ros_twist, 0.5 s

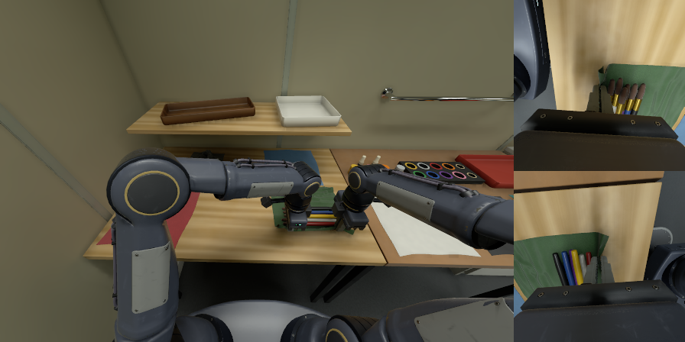R 354 -276 30, 0 0 -100, -100 0 0, 6. L 353 -112 31, 0 0 -100, 100 0 0, 2. Base. Head 0 42. Camera 55 -1 549, 74 0 -67, 0 -100 0

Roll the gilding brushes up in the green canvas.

right_twist: {linear: {x: 0.020, y: 0.001, z: 0.017}, angular: {x: 0.00, y: 0.00, z: 0.00}}
right_gripper: {position: 0.006}
left_twist: {linear: {x: 0.020, y: 0.001, z: 0.016}, angular: {x: 0.00, y: 0.00, z: 0.00}}
left_gripper: {position: 0.003}
cmd_vel: {linear: {x: 0.000, y: 0.000}, angular: {z: 0.000}}
head: {pan: 0.00, tilt: 0.00}
